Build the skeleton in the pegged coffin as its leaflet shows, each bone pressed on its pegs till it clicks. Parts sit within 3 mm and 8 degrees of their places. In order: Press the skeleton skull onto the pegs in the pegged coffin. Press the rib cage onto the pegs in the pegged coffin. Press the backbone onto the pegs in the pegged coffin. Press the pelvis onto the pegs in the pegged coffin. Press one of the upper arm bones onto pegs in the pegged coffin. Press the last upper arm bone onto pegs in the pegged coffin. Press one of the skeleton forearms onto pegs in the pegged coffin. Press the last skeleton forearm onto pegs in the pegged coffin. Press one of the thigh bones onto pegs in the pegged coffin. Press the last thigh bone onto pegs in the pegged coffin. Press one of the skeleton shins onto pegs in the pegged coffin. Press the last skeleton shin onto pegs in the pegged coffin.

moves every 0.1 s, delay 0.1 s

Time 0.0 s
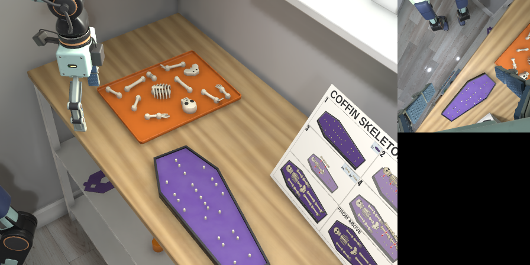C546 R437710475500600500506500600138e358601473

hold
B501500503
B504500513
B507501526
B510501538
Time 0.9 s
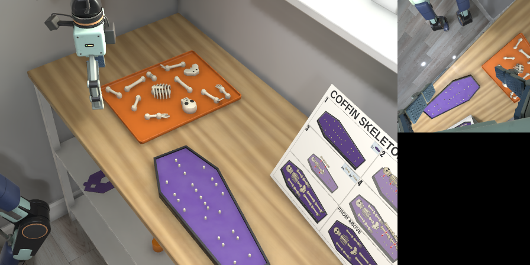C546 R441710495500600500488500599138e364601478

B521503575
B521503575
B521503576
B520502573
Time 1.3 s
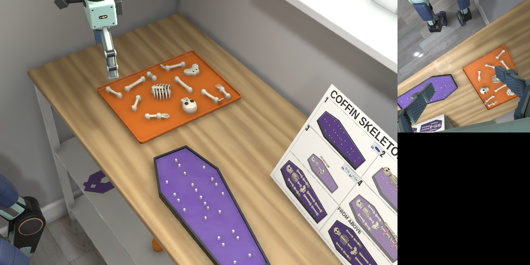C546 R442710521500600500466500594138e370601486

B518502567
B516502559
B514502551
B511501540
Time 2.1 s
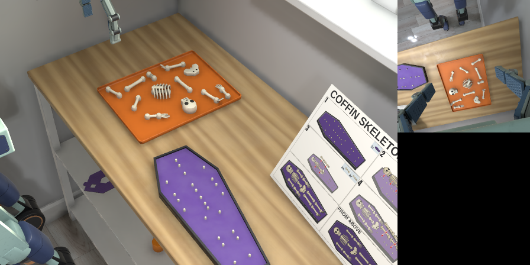C546 R435710551500600500442500581138e375601499

hold
hold
hold
R515500501500509500460
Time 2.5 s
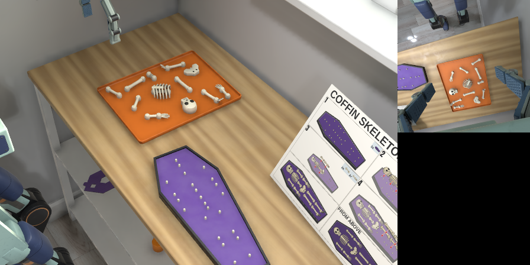C546 R435710550500600500442500582138e375601499

R531500502500519500460
R540501503500528500460
R541501503500534500460
R541500502500536500460
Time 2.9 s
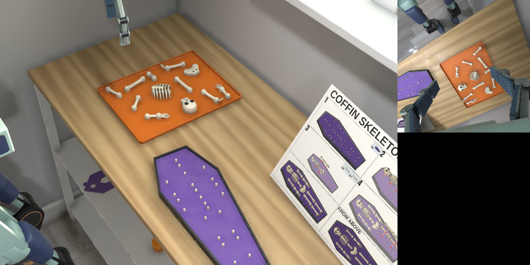C546 R448710551500600500471500596115e381603504

R542500502500536499460
R542501502500537499462
R542502503500537499500
R542508502500536499500
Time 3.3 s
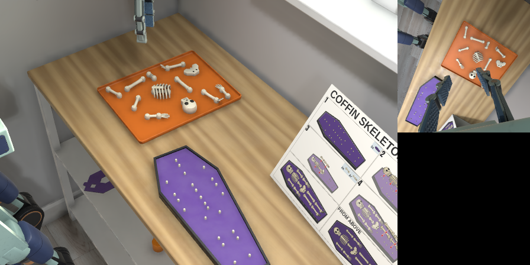C546 R466710552499600500526500597057e392609513

R542515502500536499500
R540530502500535499500
R537543503500532499500
R530554502500523499500
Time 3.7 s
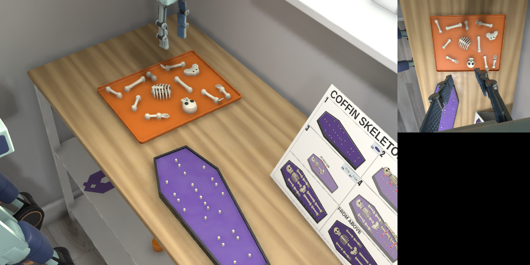C546 R485722554499600499575501566055e408624525

R522562501501514499500
R512565500501507499500
R507565500501503498500
R503560500500501498500
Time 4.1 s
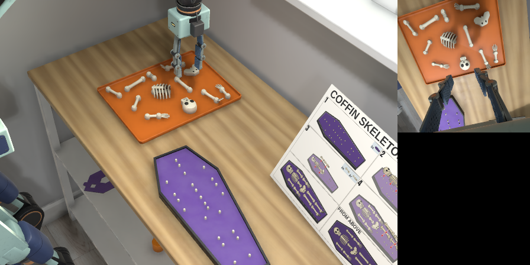C546 R492745554499600500584501554055e417636529

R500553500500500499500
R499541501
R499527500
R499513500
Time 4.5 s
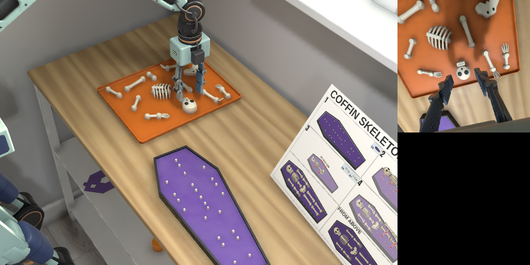C546 R493766554499600499584501554055e423647533

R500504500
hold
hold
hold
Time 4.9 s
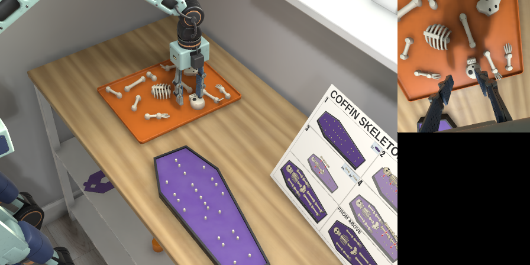C546 R493768554500600500584500554055e424648533

R506500505
R511500510501501500500
R512501510
R510500508
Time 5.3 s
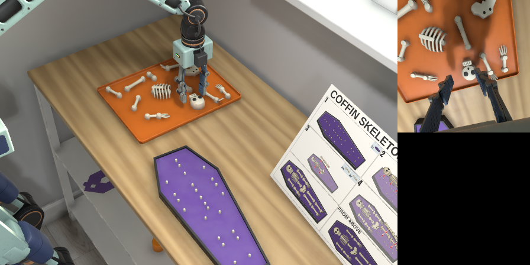C546 R496768556500600500585500553055e425651533

R506500504
hold
R500500500
hold
hold
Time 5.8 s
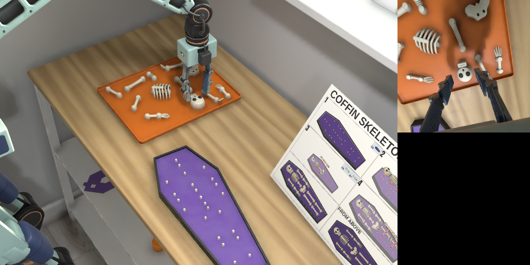C546 R498768558500600500585500553055e426654534

R500501501500501500500
R501503501
R501508501
R500513500
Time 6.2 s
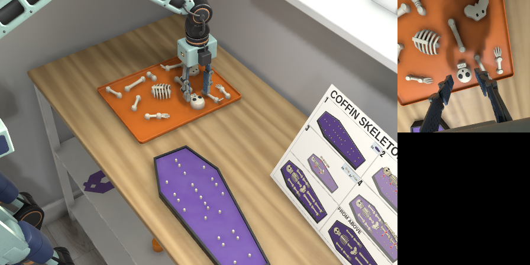C546 R498769558500600500585500552055e426654534

R500515500
R500515500
R500509500
hold
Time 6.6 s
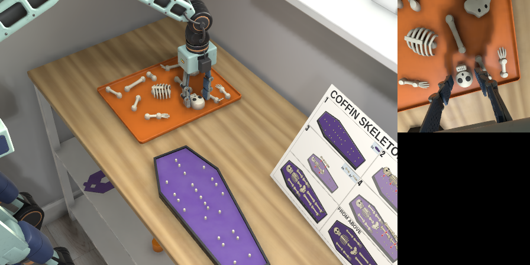C546 R498775558500600500585500552055e428658534

hold
R500500500
hold
R500502500499501499500
R501504499
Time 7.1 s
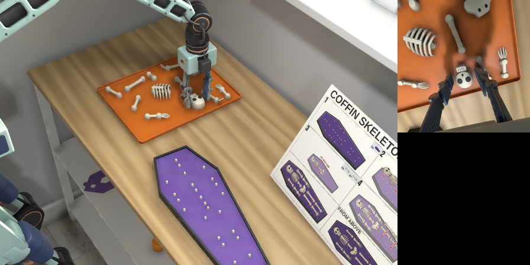C546 R498775558500600500585500552055e428658535

R500505500
R500504500
R500504500
R500504500
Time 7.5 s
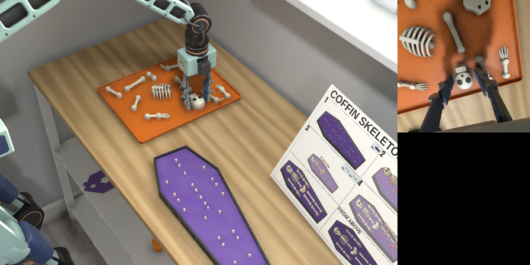C546 R498777558501600500586500552055e428659535

hold
R500500500500500500497
R500500500500500500508
hold
hold
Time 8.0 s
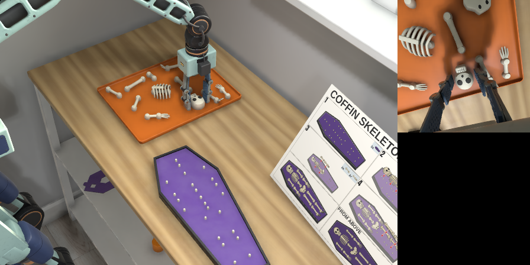C546 R498777558501600500586500552053e428659535

hold
hold
R500498500500499501500
R500496500500499501490
R501496500500499500475
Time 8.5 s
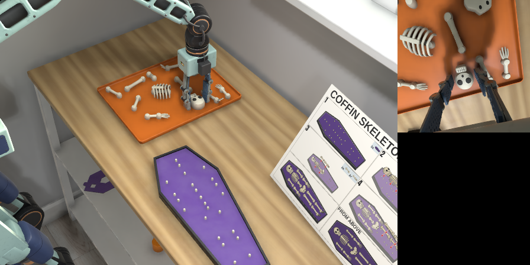C546 R498777558500600500585500552053e428660535

hold
hold
hold
hold
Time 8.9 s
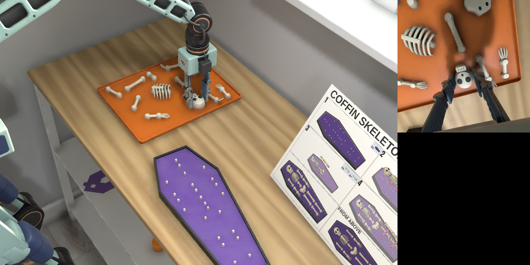C546 R498776558500600500585500553041e428659535

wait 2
R500492500
R500483498500499500500
R498475490500492500500
R496474481500484501500
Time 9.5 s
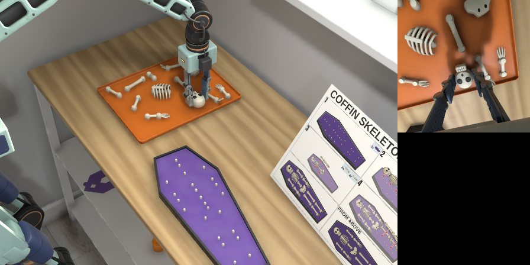C546 R498773558500600500585500553041e427657534

R495480476500475501500
R495489475500468501500
R495495477500466501500
R496497477500465501500
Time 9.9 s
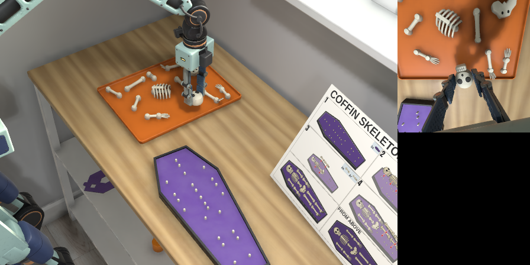C546 R496764547500600500556500583041e427644525

R496498477500465501500
R496499477500465501500
R496499478500466501500
R496500478500466500500
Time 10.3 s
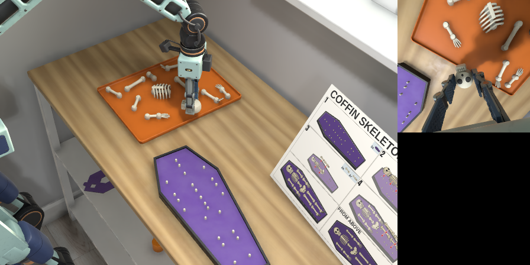C546 R494763538499600500512500599041e428641518

R496500477501465500500
R495500477501465500500
R495500477500465501500
R495500478500466501500
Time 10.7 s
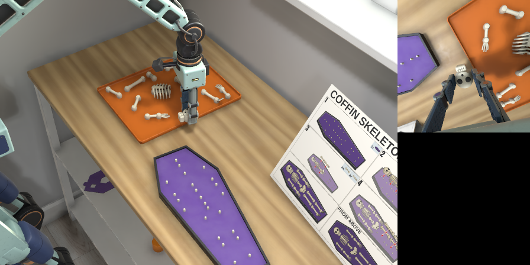C546 R492764528500600500461500592041e429637508

R496500477500466500500
R496499477500465500500
R496499477500465500500
R496500477500466500500
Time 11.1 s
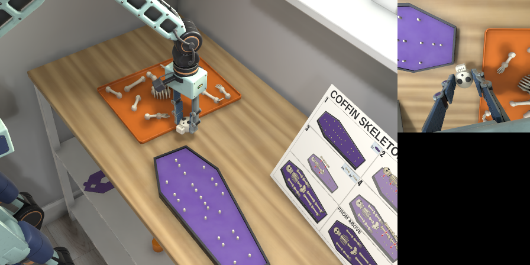C546 R490763519500600500420500560041e430634498

R495500477500465500500
R495500478500465500500
R496500478501466500500
R496501477501466501500
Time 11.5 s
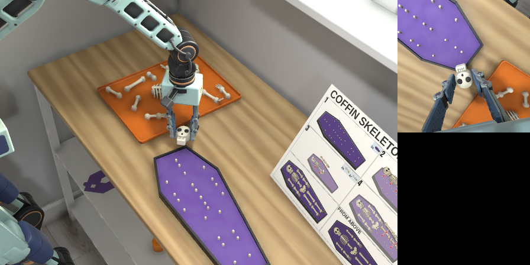C546 R488763509500600499401500512041e430632488

R495503474500466500500
R494506474500469500500
R496511479500478500500
R498515488500489500500
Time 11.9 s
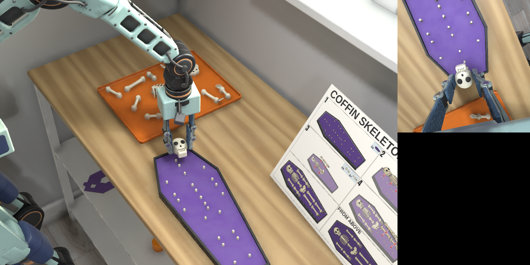C546 R486765498500600500407500463041e430632477

R499511495
R500504499
R500500500500500500500
hold
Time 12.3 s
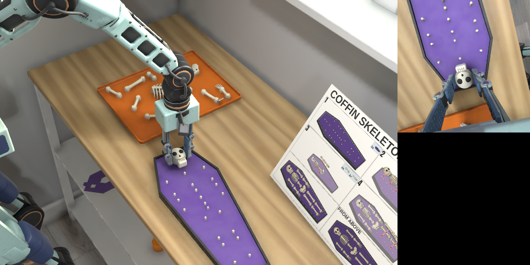C546 R486769494500600500411500454041e431634474

hold
R499502501500499500500
R498504501
R498506501
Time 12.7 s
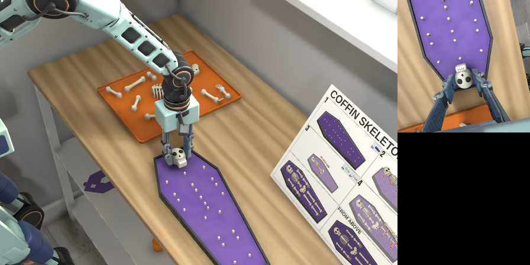C546 R485770495500600500412500453041e432634474

R499506500
R500506500
R500506500
R500507500
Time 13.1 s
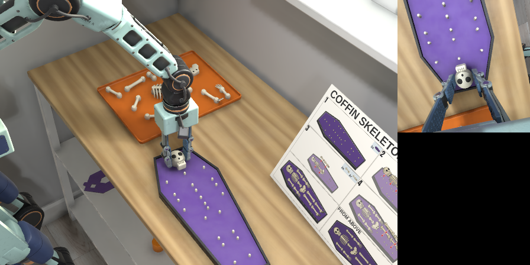C546 R485772495500600500412500453041e432636474

R500507500
R500510500
R499512500500500500500
hold
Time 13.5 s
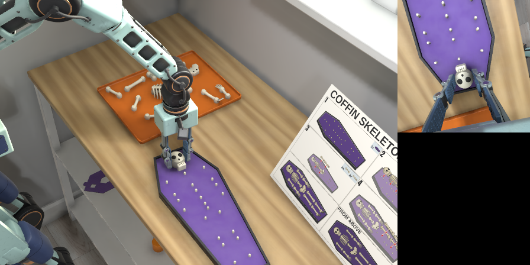C546 R485773495500600500412500453042e433636475

hold
hold
R500504500
R500500500500500500510
R500499500500500500508
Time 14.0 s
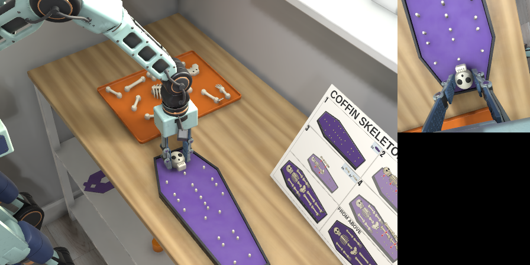C546 R485774495500600500412500453041e433636475

hold
hold
hold
R500499500
R500498500
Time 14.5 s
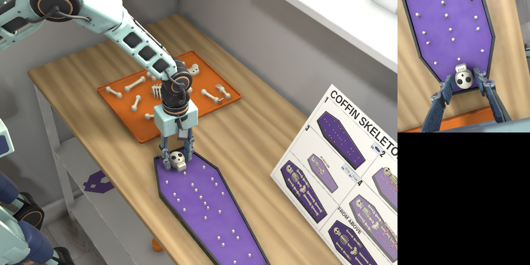C546 R485773495500600500412500453050e433636474

R500490500
R499483503500499500523
R497478516500495500500
R494479532500490500500
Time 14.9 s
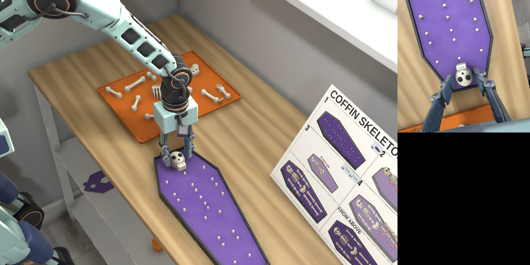C546 R485769495501600500412501452053e431634474

R492487549500483500500
R489495559500476501500
R488500563500472500500
R487500566500470500500
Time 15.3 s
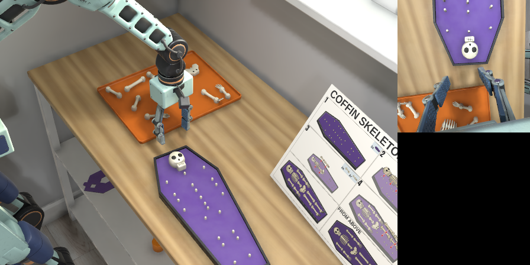C546 R482763514500600500426500433073e429631482

R487500565500471500500
R489500563501472500500
R488501564501471500500
R488501563501473500500
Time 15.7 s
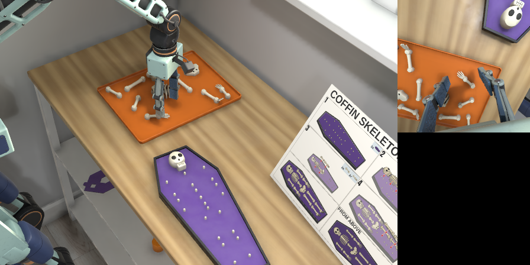C546 R476763542500600500462500407073e432635495

R488503557501477500500
R490507549501481500500
R494513531501489499500
R497516516
